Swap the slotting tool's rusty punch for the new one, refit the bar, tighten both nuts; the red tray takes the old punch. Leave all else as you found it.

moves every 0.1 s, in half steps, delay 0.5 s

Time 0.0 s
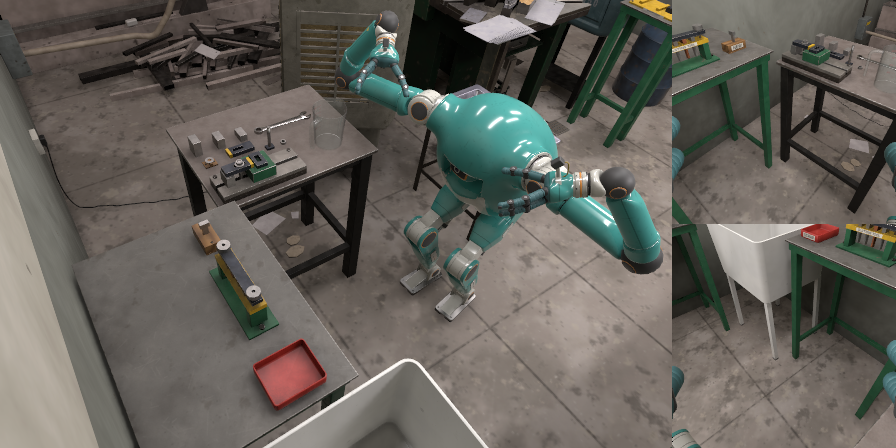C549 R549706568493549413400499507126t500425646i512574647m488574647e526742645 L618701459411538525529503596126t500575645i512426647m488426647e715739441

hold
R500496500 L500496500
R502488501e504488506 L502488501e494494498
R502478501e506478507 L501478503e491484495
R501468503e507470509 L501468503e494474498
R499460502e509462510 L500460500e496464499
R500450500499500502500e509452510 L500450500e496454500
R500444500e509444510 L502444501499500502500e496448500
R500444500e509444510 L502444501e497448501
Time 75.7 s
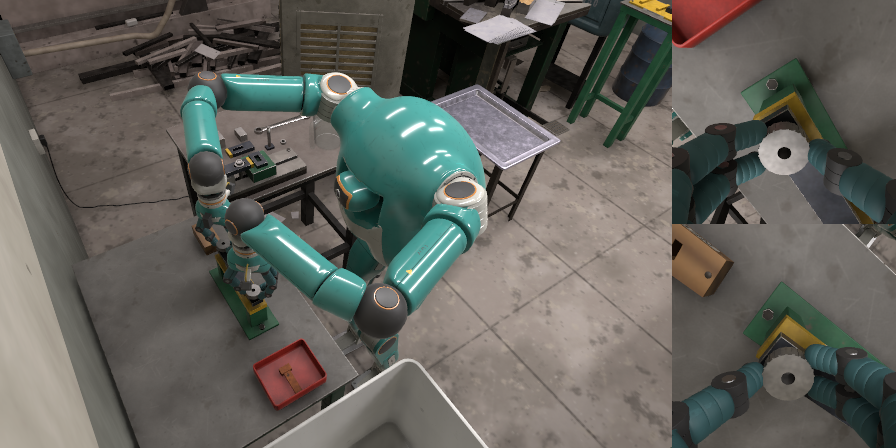C549 R449726430500600501596500474027t500478646i512521646m488522646e433671503 L470726398499600500400499501026t500525645i512481646m488481646e532678356

R468502448 L484502441t500500501
R471500417m500495500 L494502408
R471504419502502501500m500487499 L491504405i500511498
R509504448m500492499 L522504446i500509499
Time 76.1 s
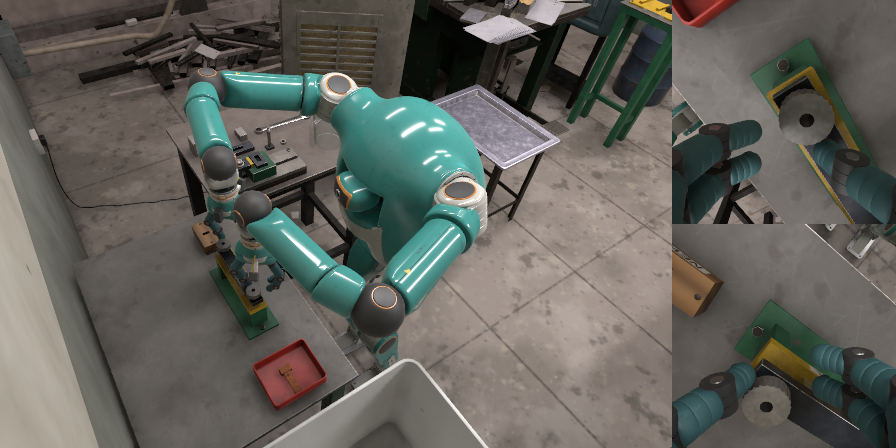C549 R449726438500600501597501474035t500473645i512525646m488526646e432671511 L467726405500600500400500501031t500526644i512477646m488478646e526678360

R561502486i500491498m500498499 L561502504i500503500m500509499
R562496523i500497499 L554498539i500500501m500503500
R533496544m500501500 L521498553m500501500
R518502554i500501500 L505502560t500499500i500499500m500499500
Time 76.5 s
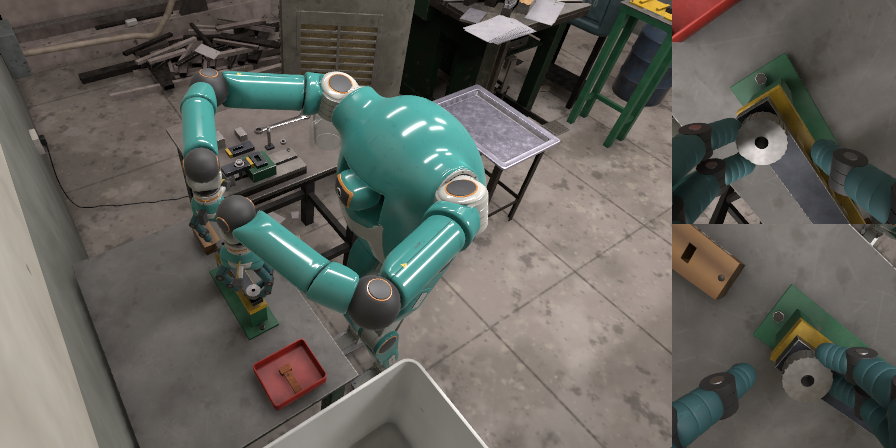C549 R444726427501600501597500475042t500473645i512535648m488529647e434672499 L465726394500600501400500501041t500526645i512471647m488465648e530678357

R522502560t500508499 L507502567t500493499
R492500557t500511499e491494552 L478500552t500490498
R449498540t500508499 L438498524t500494499e448492542
R445502494t500502500 L446502480t500499500
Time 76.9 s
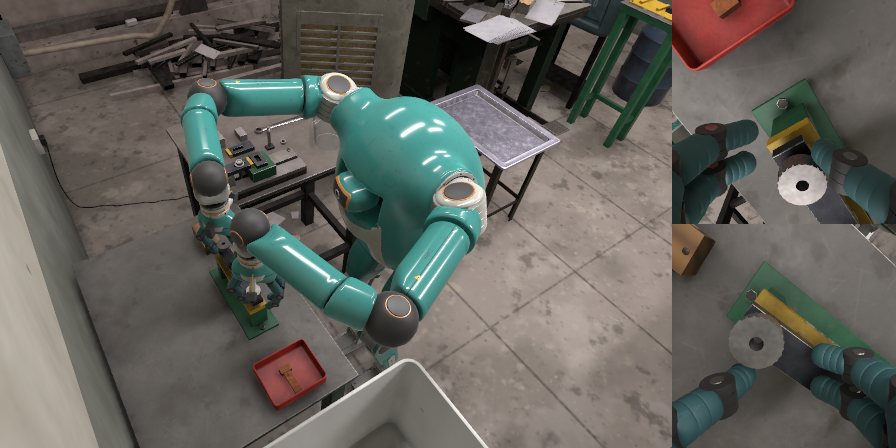C549 R452726425499600500597501474040t500468646i512525646m488525646e434671500 L473726393499600500400499500038t500531646i512475647m488475646e535678354

R467504447t500499500 L480502439
R472502421 L495502411
R472504421m500487498 L493502410t500501500i500513498
R509504448t500499500i500492499 L523504449m500508499
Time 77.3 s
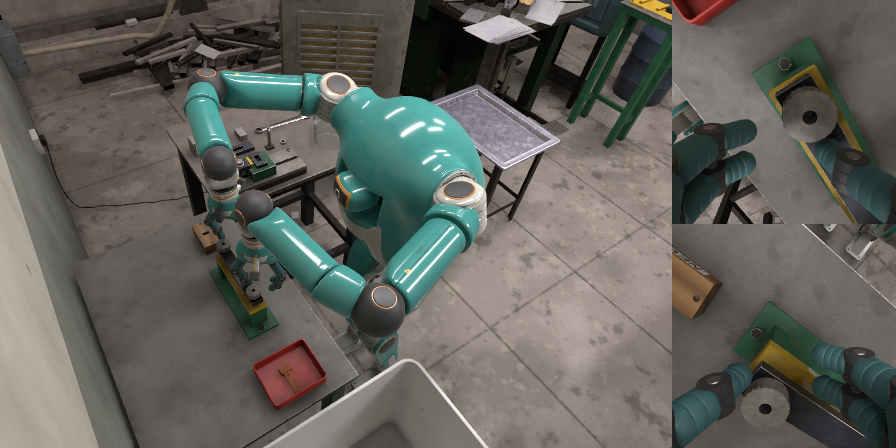C549 R451726437500600501597500474035t500473645i512526646m488526646e432670511 L469726405499600500400499501035t500526645i512475647m488474646e526678360

R559504486i500490499m500498500 L561504504i500502500m500510499
R561496521i500497500 L554498539m500503500
R533496544 L522498551
R520502555i500501500m500501500 L505502560i500499500m500499500
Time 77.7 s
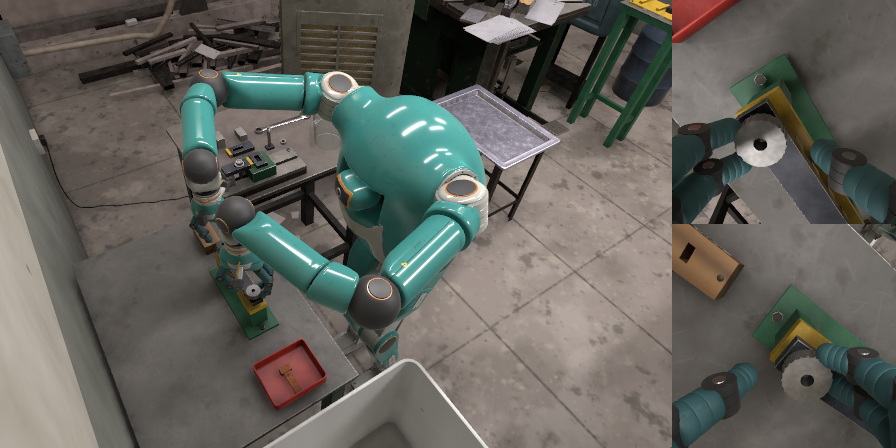C549 R444726425501600502597500475040t500474645i512533647m488527647e434672499 L465726391500600501400500500039t500526645i512472647m488466647e530677357

R522502560t500508499 L507502567t500493499
R492500557t500511498e491494552 L476500553t500490499
R449498540t500509499 L438498524
R445502494t500502500 L448502480t500499500
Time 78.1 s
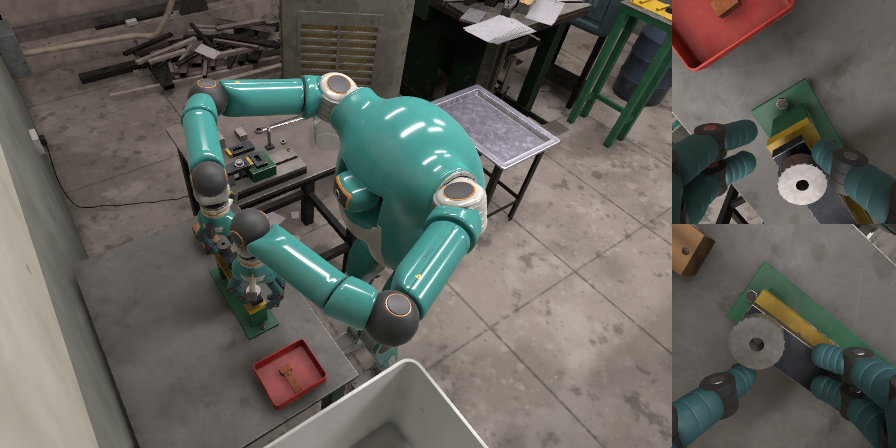C549 R452726425499600500597501474040t500468646i512525647m488525646e434671500 L473726393499600499400499500039t500531646i512475646m488475647e535677353

R465504446t500499500 L480502439
R471500419 L493500412
R472504421t500498500m500487499 L493504410t500501500i500513499
R511504449i500492499m500492499 L523504449i500509499m500508499
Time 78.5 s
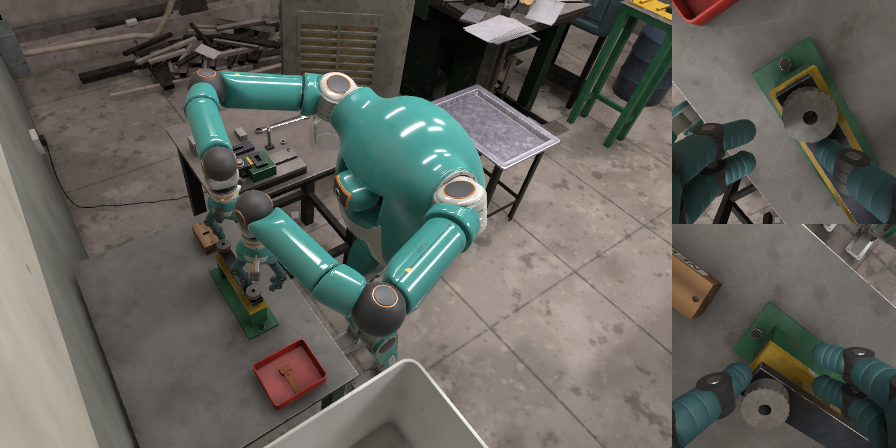C549 R451726437500600501597500474036t500473645i512526647m488526646e432671511 L469726405499600500400499501036t500527646i512474646m488474647e526678360

R559504486i500491499m500498500 L561502504i500503500m500510499
R560496522i500497499 L554498537m500503500
R533496544i500499500e493490536 L522498551i500499500
R520502555e491492541 L505502560
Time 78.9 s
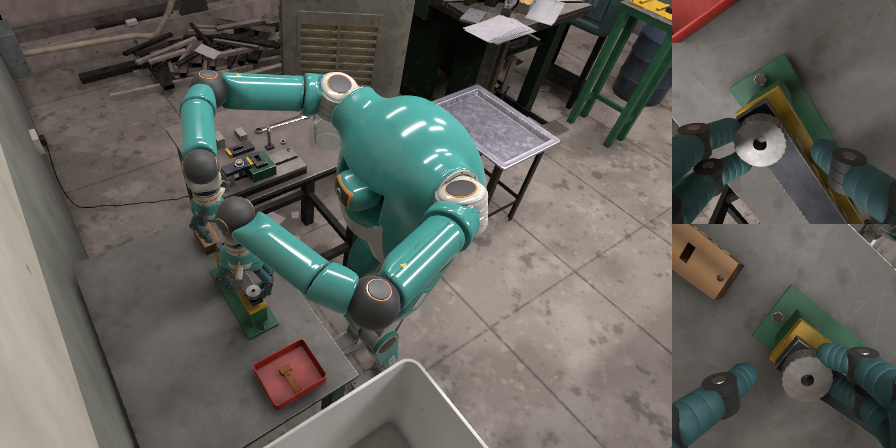C549 R445726427501600501597499475041t500474645i512535648m488529647e434672499 L465726394500600501400500501042t500526646i512470647m488464648e530678357

R523502558t500509499e492494544 L506502569t500493499
R492502557t500512498 L476502553t500490498
R448496542 L438496524
R444506496t500501500 L448504480t500499500
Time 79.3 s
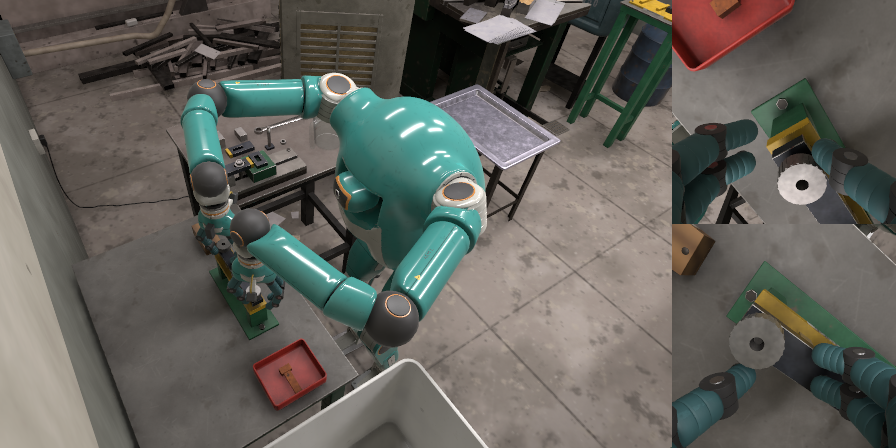C549 R452726425499600500597501474040t500468646i512525646m488525647e434671500 L473726393499600500400499500039t500531646i512475647m488475647e535678353

R465504444 L480502439
R471500417t500498501 L493500410
R470504420m500488498 L493502410t500501500i500513498
R509502448 L523504449
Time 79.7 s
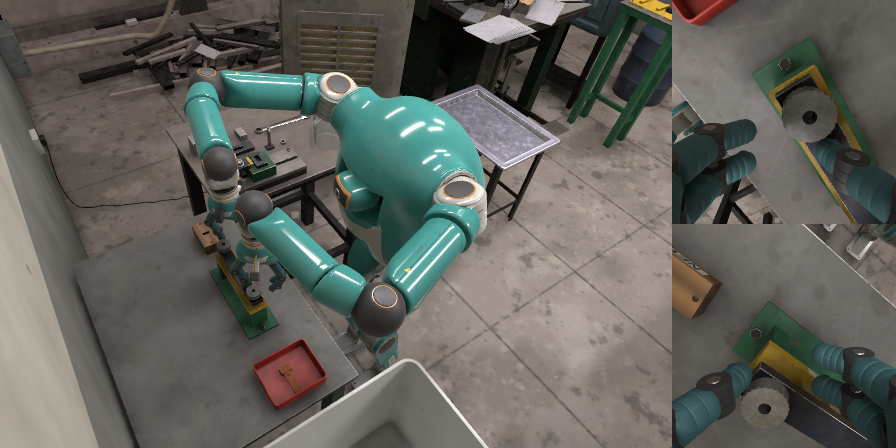C549 R451726437500600501597500474035t500474645i512526647m488525647e432671511 L469726405499600500400499501035t500527645i512474647m488474647e526678360

R559502486i500491498m500498500 L561502504i500502500m500510498
R563496521i500497499e498490510 L554498539m500503499
R531496542i500499500e492488533 L518498548
R506502534 L497500535m500499500
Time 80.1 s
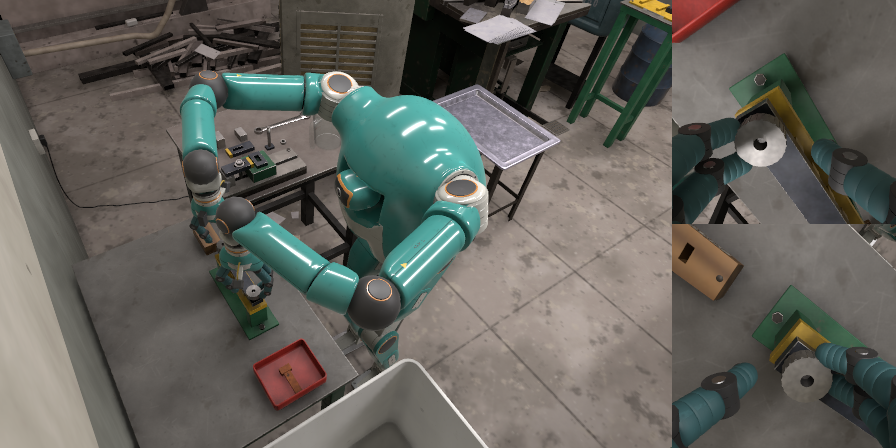C549 R444727425501600501597500475040t500473646i512533648m488528647e434673499 L465726391500600501400500500040t500527646i512472647m488467648e530678357

Rt500508498i500501500 Lt500493499
Rt500509498 L507500509t500492499
Rt500510498 Lt500491499
Rt500512498 Lt500489498
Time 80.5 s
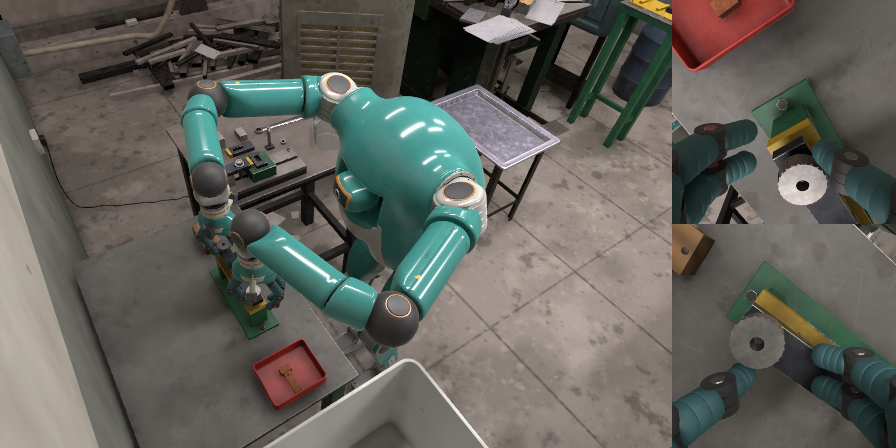C549 R452727425499600500597501474040t500468647i512525646m488526647e434671500 L473727393499600500400499500039t500531646i512475647m488475646e535678353

R509500504t500513497 L509502505t500487498
R522500521t500514497 L514502525t500486497
R526500538t500515497 L514502544t500485497
R491498548t500516496 L477500545t500484497
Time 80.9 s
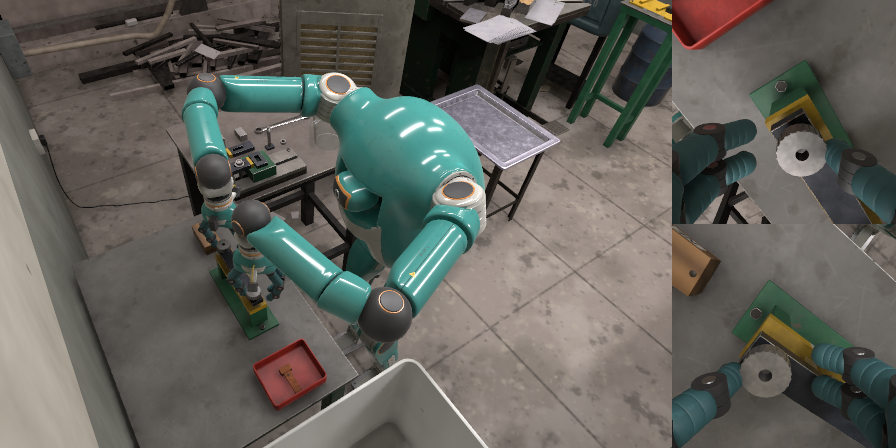C549 R452727429500600501597501474043t500466647i512526646m488526647e434671501 L472727397499600500400499500042t500534646i512474647m488474646e533678354

R447498540500500500500t500513497 L438498524t500488497
R444502496t500499500 L448500480t500502500
R467502447t500493502 L482502440t500507502
R473500417t500491502m500495499 L495502411t500508502
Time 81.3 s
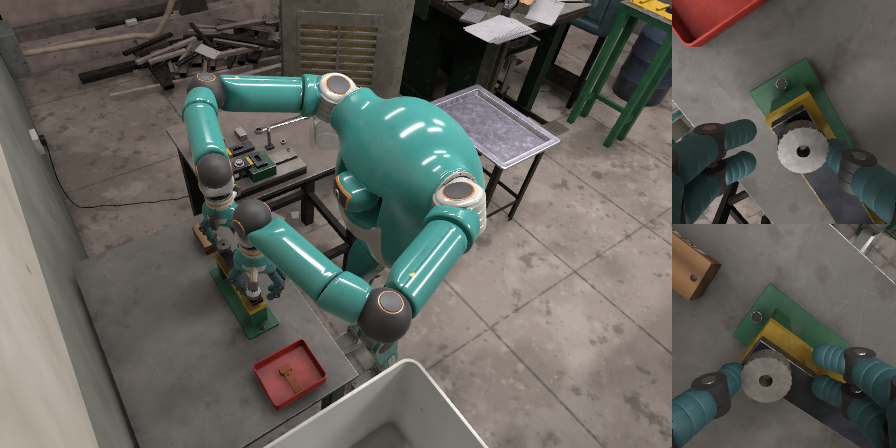C549 R453727432500600501596501474041t500468646i512526646m488526647e433671505 L472727401499600500400499501040t500532646i512474647m488474646e531678355

R471502419m500487498 L493504410i500512498
R509502448t500497501i500492499e513494454 L523504449t500503500i500509498m500508499
R561504486i500491499m500498500e508492478 L560502505i500502499m500509499
R563498521i500497500e498494510 L554496539t500501500m500503500
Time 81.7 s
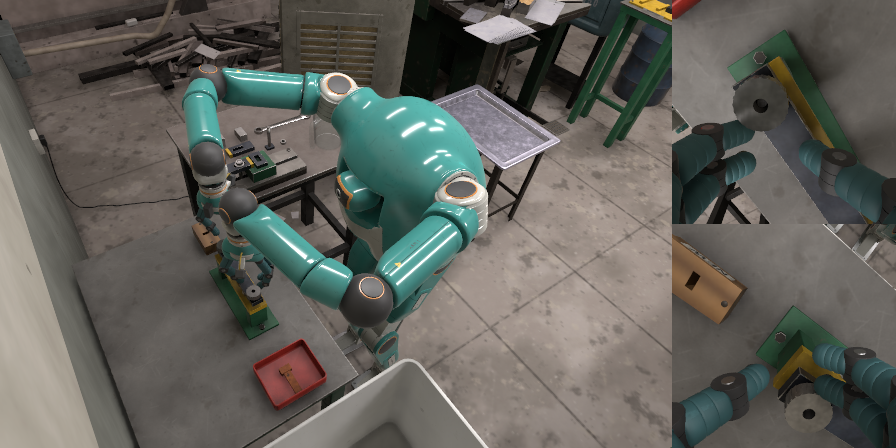C549 R446727436501600502597499475033t500481643i512526646m488535648e433672507 L465726404501600501400501501033t500520644i512466648m488474646e527678359

R533498544m500501500e491496535 L520498550m500501500
R518502554 L504502557m500499500
R522500560t500509499 L506502569t500493499
R491500559t500511498 L478500554t500490499
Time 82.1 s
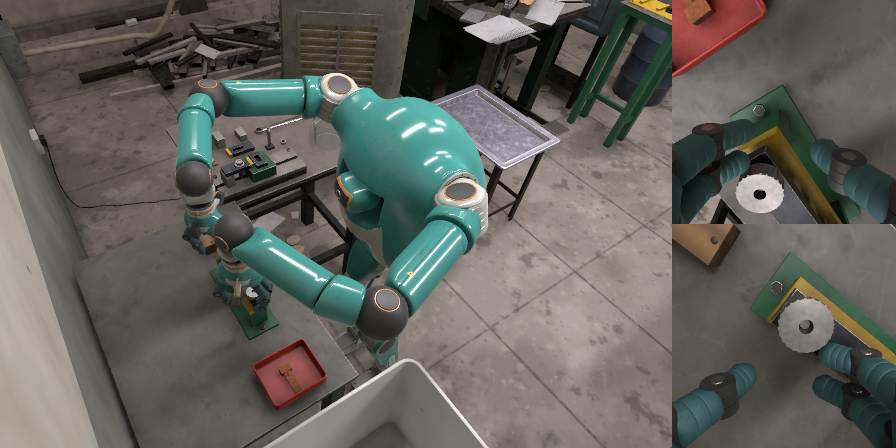C549 R446727423500600502597500474036t500473645i512527647m488525646e435672496 L468727390500600501400500501035t500527645i512475646m488473647e535678353

R448498542t500509498 L438496524
R443502493t500502499 L446502480t500499500
R465504446t500499500 L480502439
R471500419 L495500411i500504500
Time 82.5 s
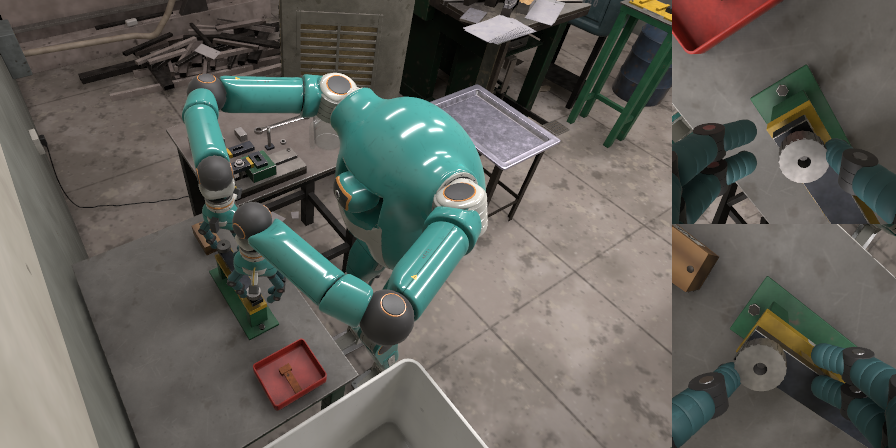C549 R454727433500600501597501474041t500468646i512526647m488526647e433671505 L473727402500600500400500501040t500531646i512474646m488474647e532678355

R473504419m500487499 L493504410t500501500i500513499
R510502446m500492499 L523504449i500509499m500508499
R559502486i500491498m500498499e507490477 L561502504i500503500m500510499
R560496522i500497500m500501500 L554498537i500499500m500503500e523492485
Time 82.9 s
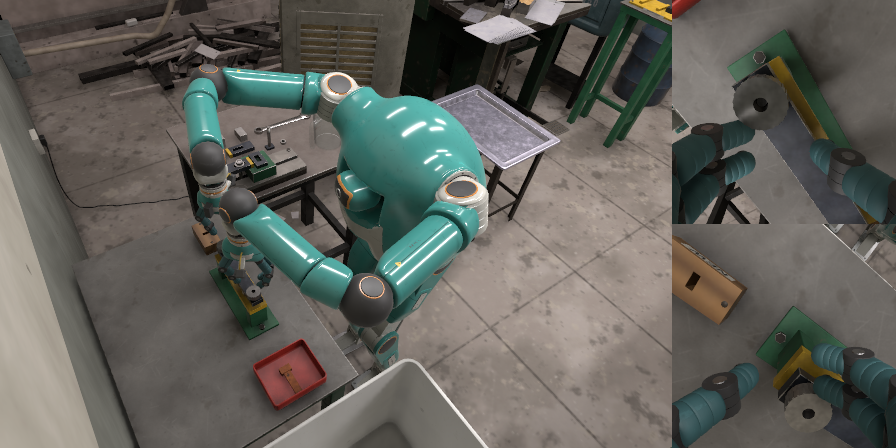C549 R446727436501600501597499475038t500475645i512526647m488535648e433672507 L465726404501600501400501501038t500526645i512466647m488474647e527678360

R532496546i500499500m500501500 L520498550i500499500
R520500555t500501500i500501500 L504498559i500499500
R524502562t500507499 L506500570t500494499
R491500559t500511499 L477498555t500490499
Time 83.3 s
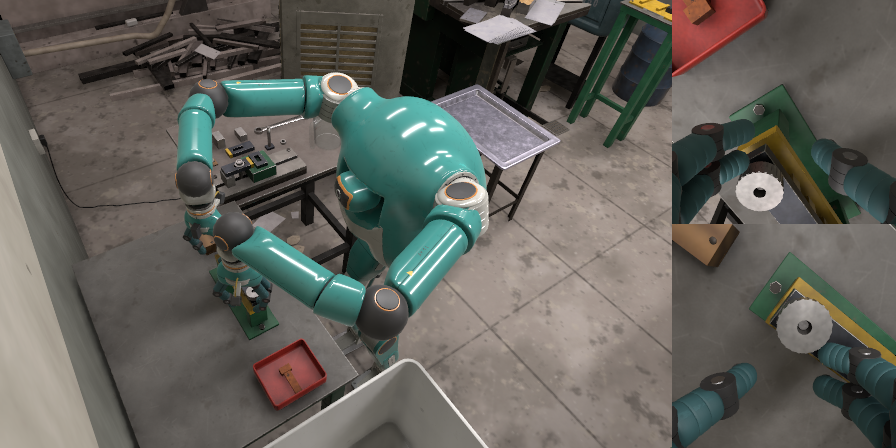C549 R447728422501600502597500474035t500474645i512527647m488525647e435672496 L468727390500600501400500501036t500527645i512475646m488472647e535679353

R448498542t500509498 L439498526t500493499
R445502494t500502500 L448502480t500498500
R465504444t500499500 L480502439t500501500
R471500417 L493500410
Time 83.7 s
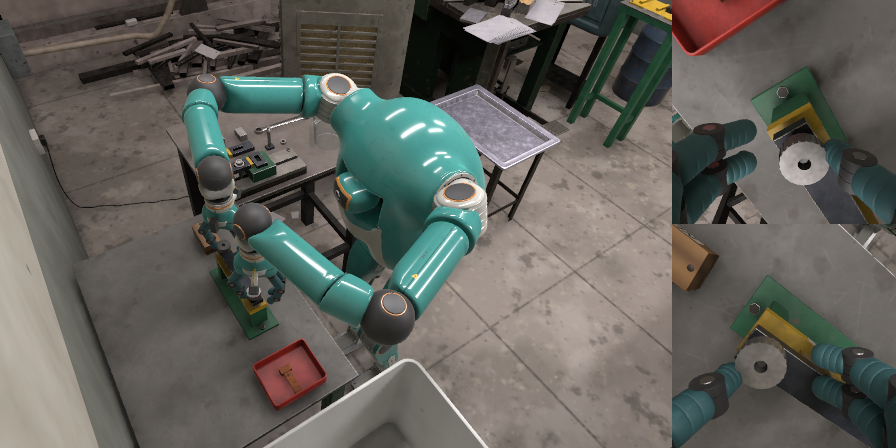C549 R453727431499600501597501474044t500465646i512526647m488526646e433671505 L472727400499600500400499500042t500534646i512474647m488475647e532677355

R470500414m500487498 L492502401i500511498
R509500437m500488498e512494451 L525506439i500512498m500504499
R557504479i500489499m500497500e507490475 L560504495i500504499m500511498
R560498522i500496499 L552498537m500504499
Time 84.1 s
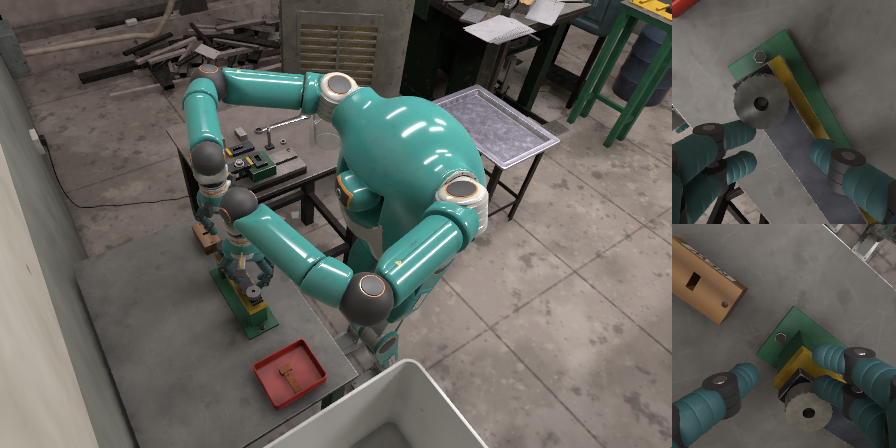C549 R446727435501600502597499475040t500474645i512526646m488537648e433672507 L465726403501600501400501501039t500526646i512464648m488475647e526678360

R532494546i500499500m500502501 L520496555i500499501m500501500
R518502554m500501500 L505502560
R523504564t500507499 L506502570
R493498566t500511498 L476498559t500490498
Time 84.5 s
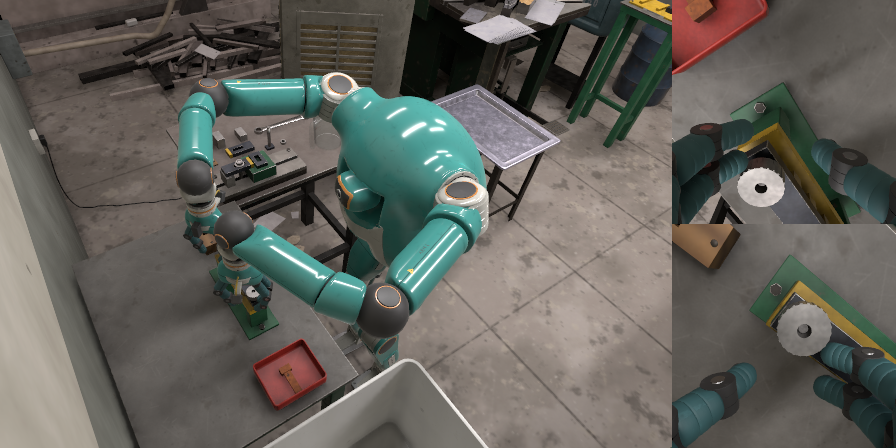C549 R447728422501600502597500474036t500473645i512528647m488524646e435672496 L469727390500600501400500500036t500527646i512475646m488472647e535678353

R449496545t500510498 L438496528
R445504492t500502500 L448502478t500498500
R465506444 L481504437
R471500419t500498501e513498432 L495500411t500501501i500503499
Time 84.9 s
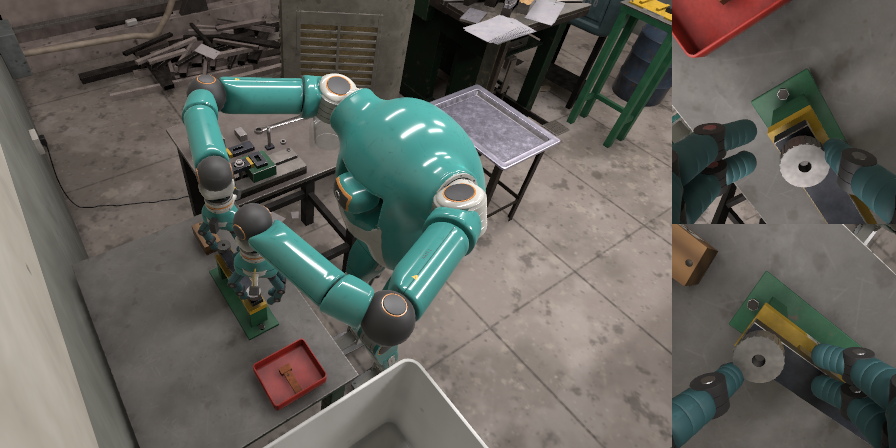C549 R453727430499600501597501474044t500464647i512526646m488526647e433671504 L472727399499600500400499500043t500535647i512474647m488474647e532678355

R471500417m500487498 L493500405t500501500i500512498
R509500441t500499500i500493499m500490498 L523504445i500511498
R558506483i500490499m500497500 L559506501i500503499m500510498
R548498525i500497500m500500501 L539498538m500503499
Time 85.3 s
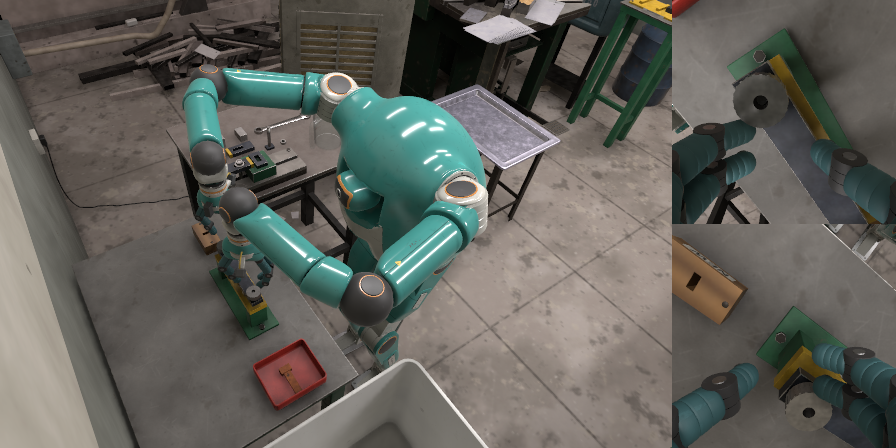C549 R446727437501600502597499475038t500475645i512526646m488534647e432673507 L465727404501600501400501501038t500526645i512467648m488474647e526678359

R508496548t500505500i500496500m500497501 L497498548t500496500i500504500m500505500
R483502539t500501500i500495500m500495500 L475502533t500499500m500505500
R486504520t500501500i500494500m500494500 L481504516t500499499
R494500504i500495500m500494500 L493500502i500504500m500505500
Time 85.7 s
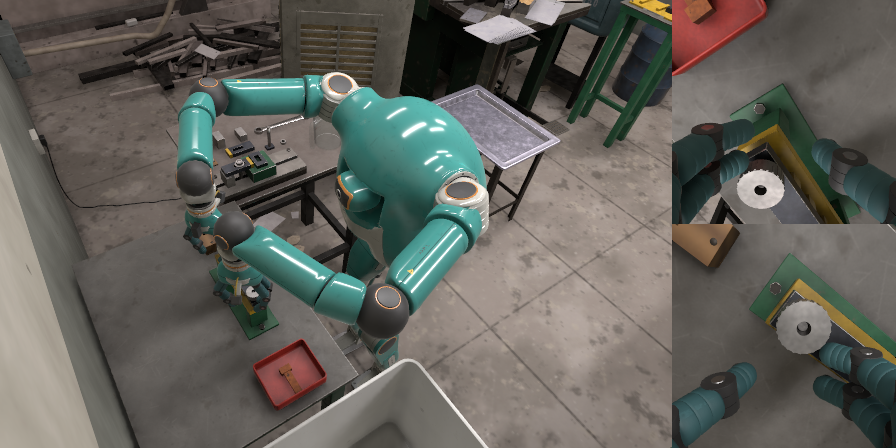C549 R449728423500600502597500474036t500473646i512527647m488524646e435672496 L470727391500600501400500501035t500527646i512476646m488473647e535678353

Rt500502500i500499500m500499500 Lt500499500i500501500m500501500
Rt500510497i500494498m500494498 Lt500491498i500506498m500506498
R497500501500504500500t500520493i500487495m500488495 L498500499500504500500t500480494i500513495m500513495
R497500501500526500500t500527487i500479491m500480491 L498500499500526500500t500473489i500521492m500521492
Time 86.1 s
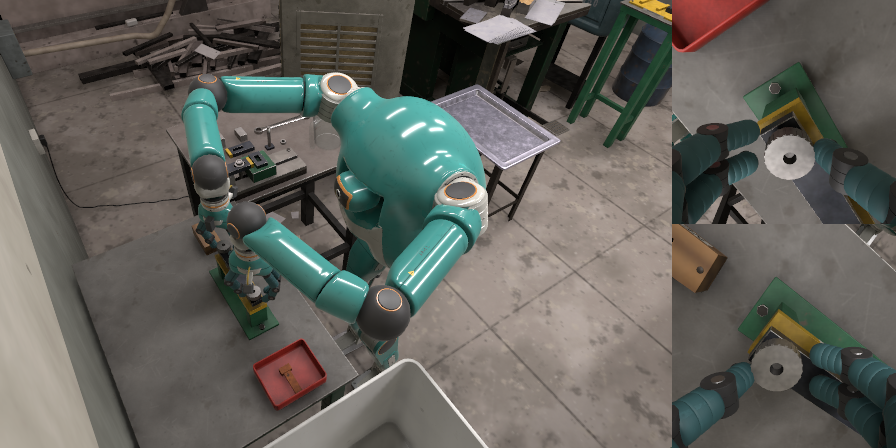C549 R449727430500600501597500474031t500474646i512523647m488522647e433672503 L469727398500600500400500501031t500526646i512478646m488478647e531678356

R498500499500550500500t500526488i500478491m500478491 L498498499500550500500t500475488i500521491m500522491
R500498500500562500500t500526488i500477491m500477491e502488501 L500498500500562500500t500475488i500522491m500523491
R500498500500564500500 L500498500499564502500i500522491
R498498499500560500500i500480492m500476490 L498498499499560502500i500523491
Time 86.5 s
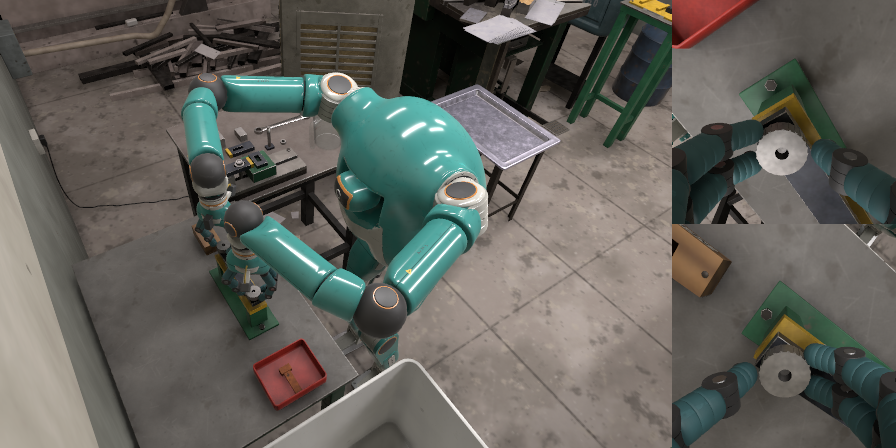C549 R449727430500600501596500474025t500478645i512520647m488520647e433672503 L469727398500600500400500501026t500523645i512479646m488479647e531678356

R498498499500554500500 L497498497500552500500m500520492
R496498499500534500500 L497498497500532500500
L497498497500514500500
R495498496
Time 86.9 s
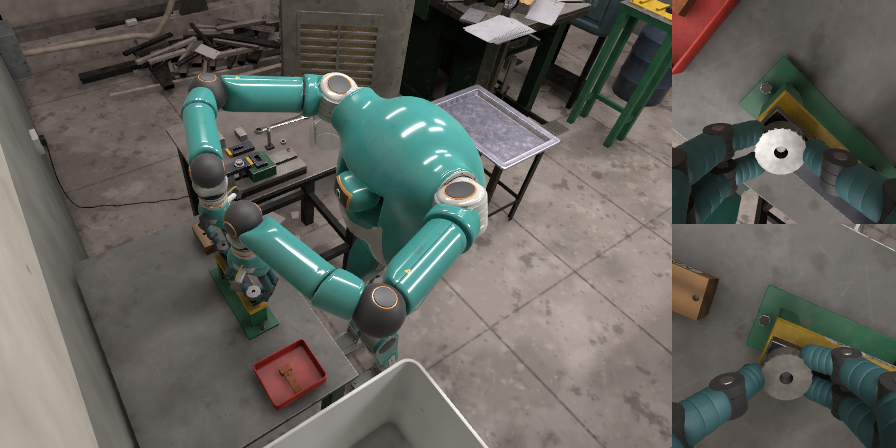C549 R449728430500600501581500441021t500480644i512518646m488519646e433671503 L469727398500600501407500537021t500519644i512480646m488482646e531679356

hold
Rt500520492i500487495m500481493 Lt500481492i500519493m500515494
R493498495499502502500t500507498i500496499m500493498 Lt500493498i500507498m500505498
Rt500499500i500501500m500501500 Lt500501500i500499500m500499500
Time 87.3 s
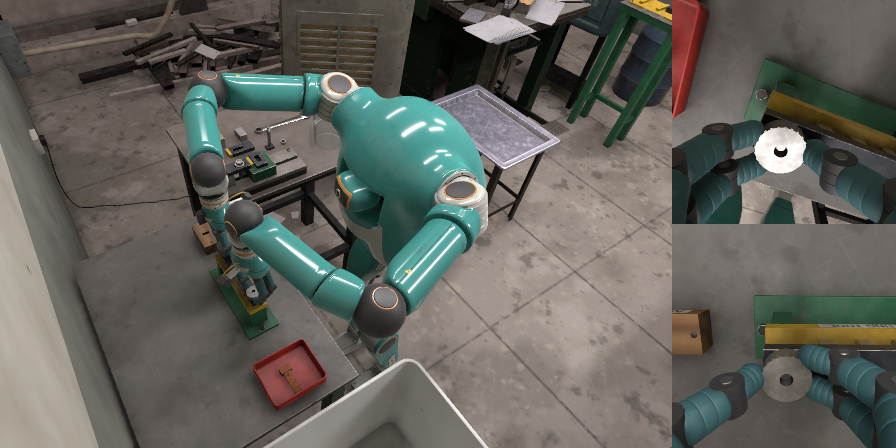C549 R449728431501600501560500420021t500480644i512516646m488520647e433671504 L469727398500600501422499562021t500519644i512480646m488483646e530679356

Rt500498500i500502500m500502500 Lt500502500i500498500m500498500
R494500498500502500500t500497500i500503500m500503500 Lt500503500i500497500m500497500
Rt500497500i500504500m500504500 Lt500504500i500497500m500497500
R496500499t500488501i500515500m500511500 Lt500511501i500490500m500487500
Rt500490501i500516500 Lm500485500
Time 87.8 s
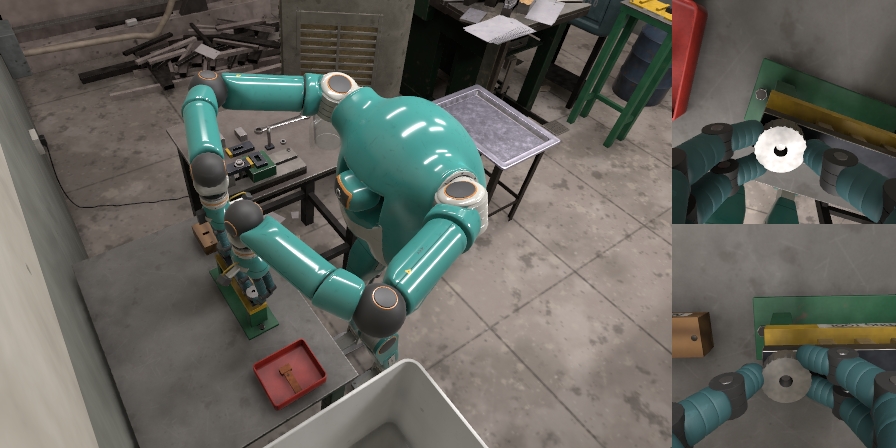C549 R449727431500600501559501419022t500479644i512516646m488521647e433671504 L469727398500600501422499563022t500520644i512479646m488482646e530679357

Li500493500
Ri500504500 Lm500496500
Lt500502500
Ri500498500 Lm500502500
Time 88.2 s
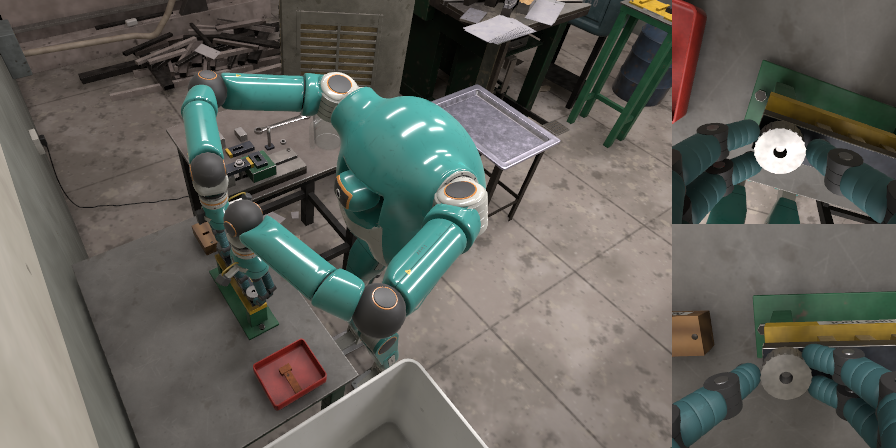C549 R449727430500600501558501419030t500475645i512521647m488524647e433671504 L468727398500600501423499564030t500524644i512475647m488478646e530679356

R500498500 L500498500
R500482500 L500484500
R500464500t500496500i500504500m500504500 L502466501499500502500t500505500i500495500m500496500
R504452508497500503500t500487500i500512500m500512500 L509452499498500506500t500513500i500487500m500488500
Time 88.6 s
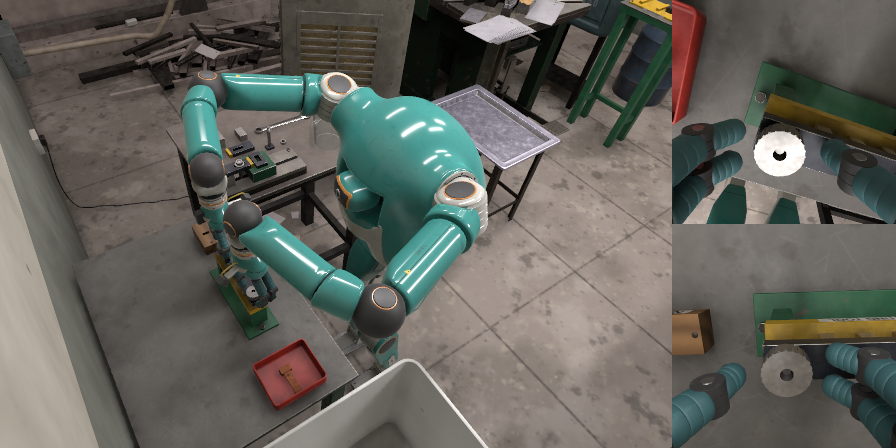C549 R448727430500600501558501419050t500466646i512534647m488533647e433671503 L468727398500600501423499564050t500534645i512467647m488466646e530679356

R506448519493500508500t500485500i500514500m500514500 L518448498496500509500t500515500i500485500m500486500
R509452538484500513500 L538456495494500517500t500511500
R514462554477500521500i500506500e498468585 L559464492490500526500
R517468562474500524500 L570470490488500532500i500498500
R518468565474500524500 L572470491489500534500e591476463
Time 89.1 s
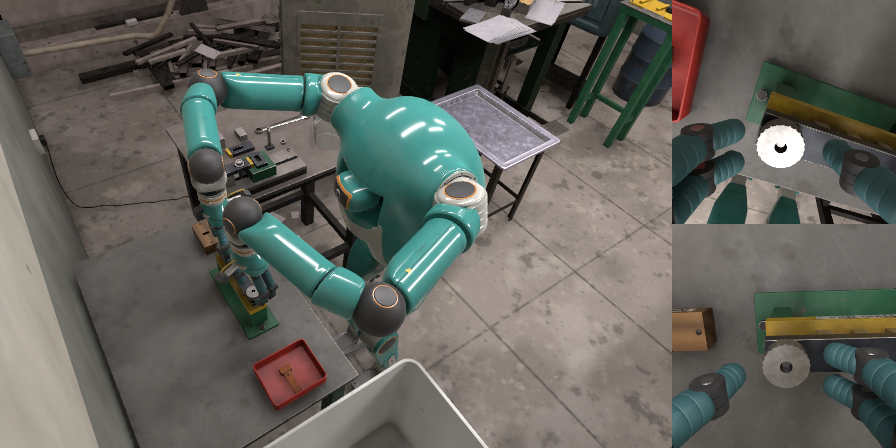C549 R448722430500600501558501419053t500465646i512535647m488535647e434668504 L469722398499600500423499564053t500536645i512465647m488465646e531675356

R517468564474500524500 L567470491490500533500
R516472559474498522500 L563474492489500530500
R512480547481498516500 L550482493492500522500
R508486531488500510500 L534488496494500515500
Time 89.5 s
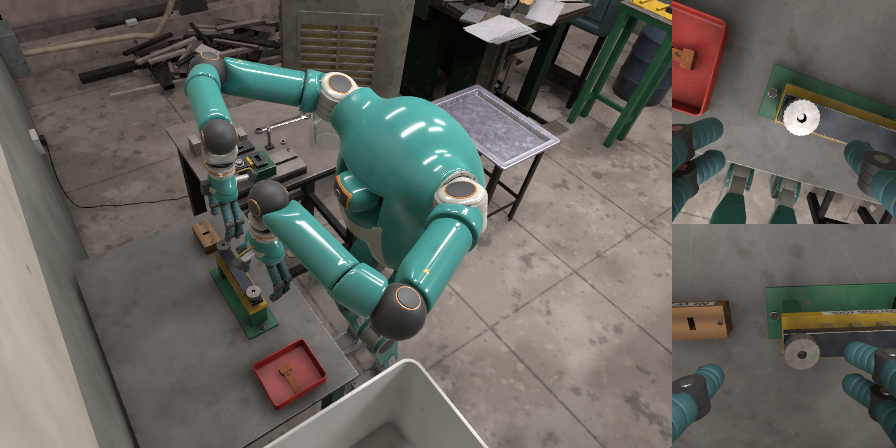C549 R451712441485598485559496419079t500451646i512547647m488547647e434661521 L480712396479598493424489564079t500549645i512452647m488453647e544671349

R503494514 L516494497
R499498504499500502500 L503498497
R498500499
hold
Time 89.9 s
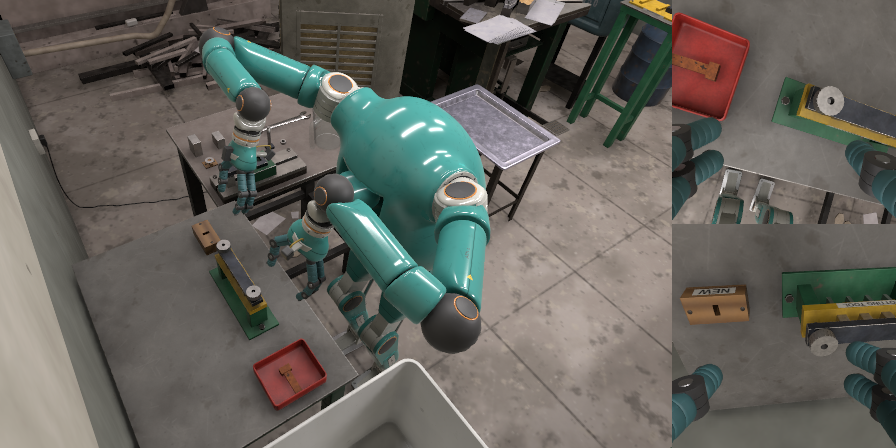C549 R454706452471590468560491421079t500451646i512548647m488547647e438658540 L492706394459590486428477565079t500549645i512452647m488453646e563666344

hold
hold
hold
hold
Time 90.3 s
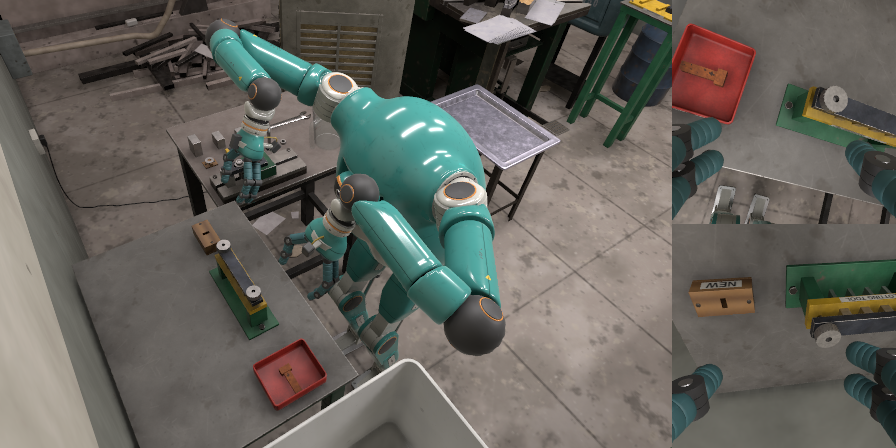C549 R454705455468588464561490421079t500451646i512548647m488547647e439658543 L495705393455588484429475565079t500549645i512452647m488452646e566666343

hold
hold
hold
hold
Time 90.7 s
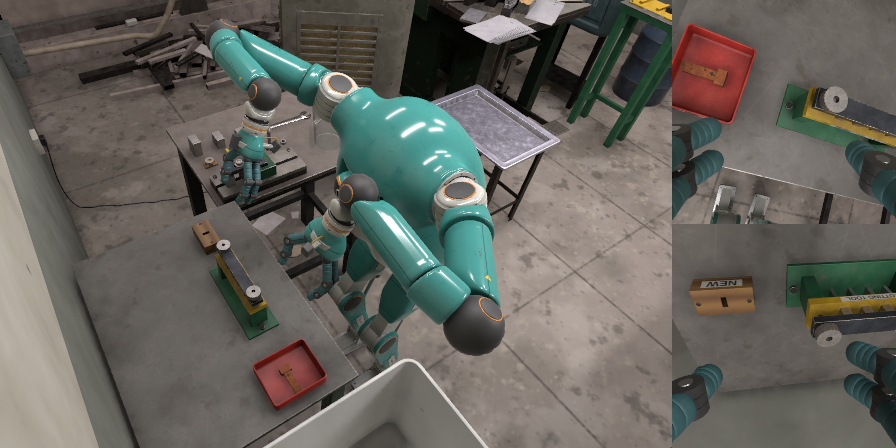C549 R454705455468588464561490421079t500451646i512548647m488547647e439658543 L495705393455588484429475565079t500549645i512452647m488452646e566666343

hold
hold
hold
hold
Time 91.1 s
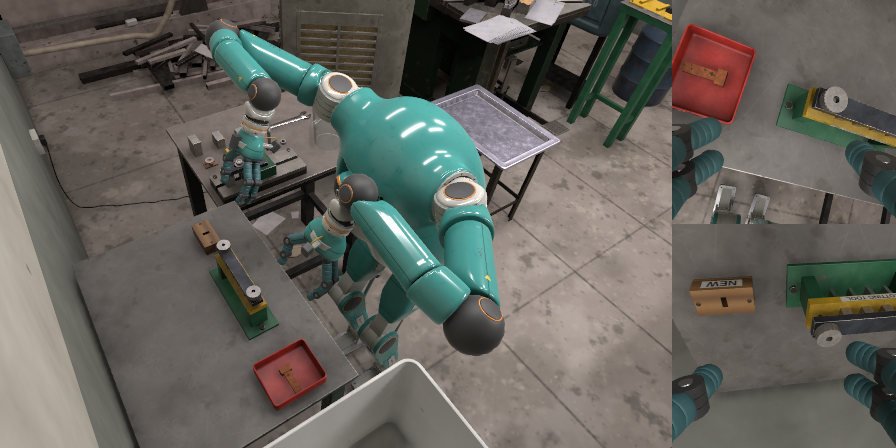C549 R454705455468588464561490421079t500451646i512548647m488547647e439658543 L495705393455588484429475565079t500549645i512452647m488452646e565666343

done
